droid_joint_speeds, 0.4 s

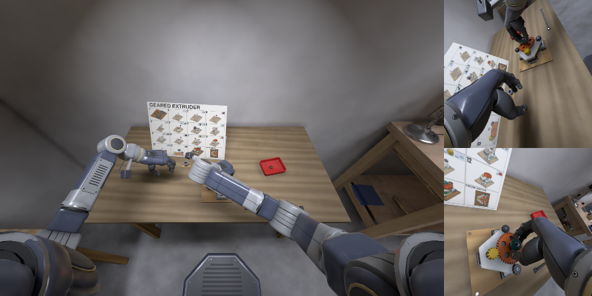R joints -10 35 -54 77 -10 -105 97, 470 4 99, 1 1 -100, 74 -67 0, 22, tips 14 27 124, 24 65 125, 6 64 125, -10 42 56, -22 42 51. L joints 65 47 -71 81 77 -80 -65, 477 260 127, 0 0 -100, -35 94 0, 39, tips 15 -20 124, 24 -74 126, 6 -73 125, -10 -40 66, -22 -39 60. Torso joints 717. Base. Head 0 50. Camera 111 2 734, 64 0 -77, 0 -100 0

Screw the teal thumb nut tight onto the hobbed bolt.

[-0.05, 0.02, 0.03, -0.05, 0.02, -0.05, 0.07, 0.92, 0.000, 0.000, 0.000, 0.000, 0.000, 0.000, 0.000, 0.000, 0.000, 0.000, 0.000, 0.000, 0.000, 0.000, 0.000, 0.00, 0.00, 0.00, 0.00, 0.00, 0.00, 0.00, 0.60, 0.000, 0.000, 0.000, 0.000, 0.000, 0.000, 0.000, 0.000, 0.000, 0.000, 0.000, 0.000, 0.000, 0.000, 0.000, 0.000, 0.000, 0.000, 0.000, 0.00, 0.00]
